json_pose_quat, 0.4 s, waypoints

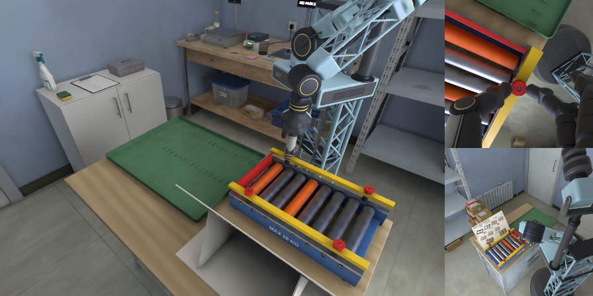R 344 321 135, -3 -5 -100, -64 -77 5, 23, tips 0 -24 176, 30 94 176, 0 22 178, -30 105 172. Base. Camera 860 931 715, -30 -74 -60, -93 38 0
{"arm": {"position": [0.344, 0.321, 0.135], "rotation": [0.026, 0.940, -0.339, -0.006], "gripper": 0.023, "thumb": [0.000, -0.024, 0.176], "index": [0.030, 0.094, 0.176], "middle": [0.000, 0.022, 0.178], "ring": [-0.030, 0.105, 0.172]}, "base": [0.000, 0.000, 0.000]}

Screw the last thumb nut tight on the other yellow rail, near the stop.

{"arm": {"position": [0.343, 0.320, 0.134], "rotation": [0.025, 0.941, -0.338, -0.006], "thumb": [0.000, -0.025, 0.176], "index": [0.030, 0.094, 0.177], "middle": [0.000, 0.023, 0.178], "ring": [-0.030, 0.106, 0.172]}}
